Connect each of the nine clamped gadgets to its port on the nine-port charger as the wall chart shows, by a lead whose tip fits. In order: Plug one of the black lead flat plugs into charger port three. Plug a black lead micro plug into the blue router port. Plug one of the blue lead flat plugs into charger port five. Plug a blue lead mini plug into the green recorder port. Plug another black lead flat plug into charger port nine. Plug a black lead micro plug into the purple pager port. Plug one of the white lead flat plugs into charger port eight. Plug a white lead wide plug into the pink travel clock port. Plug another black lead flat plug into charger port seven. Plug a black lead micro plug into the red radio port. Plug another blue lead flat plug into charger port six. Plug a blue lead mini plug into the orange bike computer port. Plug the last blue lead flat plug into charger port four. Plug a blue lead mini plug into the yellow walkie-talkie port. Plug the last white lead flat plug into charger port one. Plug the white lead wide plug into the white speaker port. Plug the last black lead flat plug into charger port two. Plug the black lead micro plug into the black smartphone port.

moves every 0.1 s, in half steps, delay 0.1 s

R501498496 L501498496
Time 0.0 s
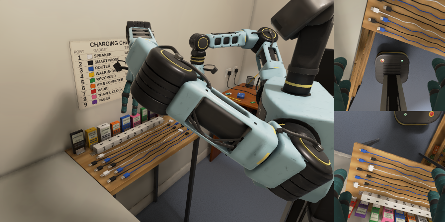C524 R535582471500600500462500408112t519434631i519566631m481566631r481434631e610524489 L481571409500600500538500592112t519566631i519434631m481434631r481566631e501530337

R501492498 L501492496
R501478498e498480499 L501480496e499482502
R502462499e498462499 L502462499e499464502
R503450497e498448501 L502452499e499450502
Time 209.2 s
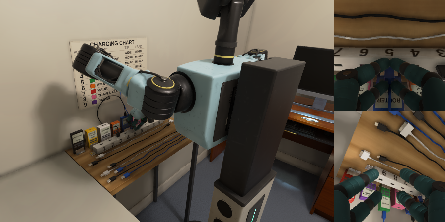C524 R523614507459591504489500401028t519478631i519522631m481518631r481482631e619548514 L466632480470592527434500425000t519508630i519493629m481491630r481510630e443540414

L501524498
L501526496r500501501
L499522496
L499510498
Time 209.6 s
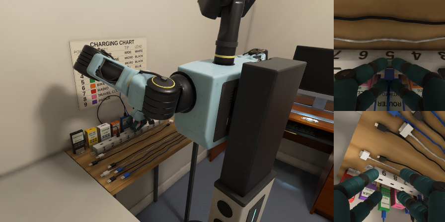C524 R523614507459591504489500401028t519478631i519522631m481518631r481482631e619548514 L466635479470591527434500425004t519510631i519491631m481490631r481510631e443541415

L499500498
L499496498
hold
Lm500499501r500501501
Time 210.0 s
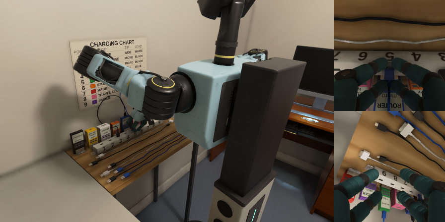C524 R523615507459591504489500401028t519478631i519522631m481518631r481482631e619548514 L466634479470591527434500425004t519510631i519490631m481490631r481510631e443541415

Lm500499501r500501501
hold
hold
Lt500512500i500491500m500492499r500508499
Lm500493498r500507498
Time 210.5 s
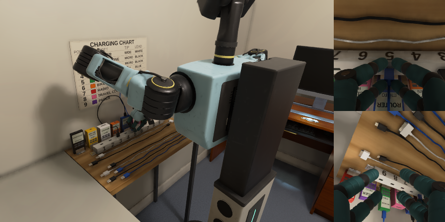C524 R523614507459591504489500401028t519478631i519522631m481518631r481482631e619548514 L466634479470592527434500425004t519510631i519490631m481489632r481510632e443541415

Li500490500m500493498r500507498
Li500492500m500492500r500509500
Lm500494501r500507501
Lm500496501r500505501
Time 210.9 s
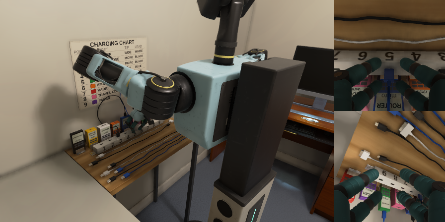C524 R523614507459591504489500401028t519478631i519522631m481518631r481482631e619548514 L466634479470592527434500425025t519522631i519480631m481481630r481518630e443541415

Lr500502500
hold
hold
L504466495t500495500i500504500m500505500r500496500
L509432490
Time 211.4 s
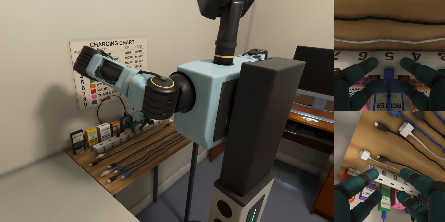C524 R523614507459591504489500401028t519478631i519522631m481518631r481482631e619548514 L466634479470592527434500425029t519522631i519477631m481478631r481523631e443541415

L518400482i500504500m500505500r500496500e501440473
L521390471497500497500t500499500i500501500m500501500r500498500
L513400448493500494500t500495499i500507498m500508498r500493498
L498422422490500491500t500499500i500502500m500501500r500498500
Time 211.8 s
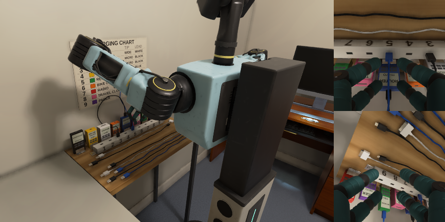C524 R523614507459591504489500401028t519478631i519522631m481518631r481482631e619548514 L469618476471592527434501425020t519518631i519481631m481482631r481519631e442533410

L477454400489500488500t500495498i500507498m500508497r500493498
L460480386487500486500t500501501i500499501m500498501r500501501
L446500384487498486500i500499501e465514369
L439510387487498488500e469536362
